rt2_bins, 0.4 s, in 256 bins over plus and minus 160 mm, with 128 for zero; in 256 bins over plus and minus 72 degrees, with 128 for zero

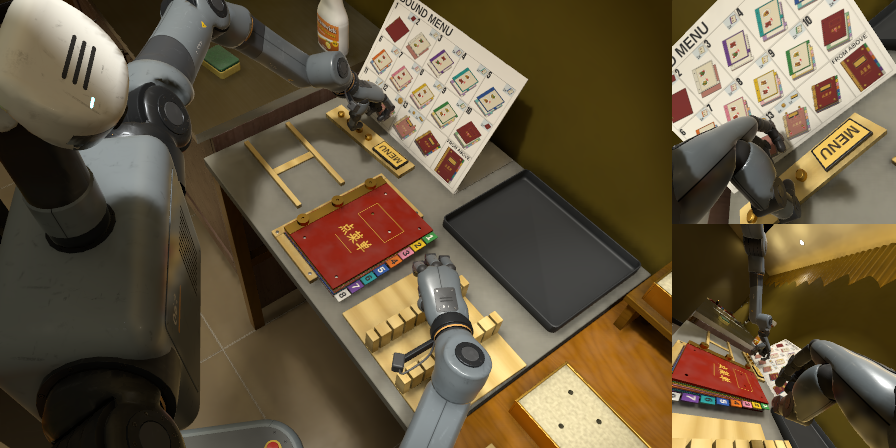R 482 137 153, 5 64 -77, 5 77 64, 12, tips 17 32 123, 25 61 125, 6 61 124, -14 61 121. L 477 653 58, -1 0 -100, -89 -45 1, 24, tips 17 -18 108, 26 -73 109, 6 -44 75, -13 -40 66. Base. Camera 261 -395 1042, 8 61 -79, 99 -13 -1

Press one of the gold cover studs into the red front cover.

0 128 128 128 128 128 128 223 128 128 128 128 128 128 128 128 128 128 128 128 128 128 121 128 128 128 208 128 127 128 128 129 128 128 128 129 128 128 129 128 128 128
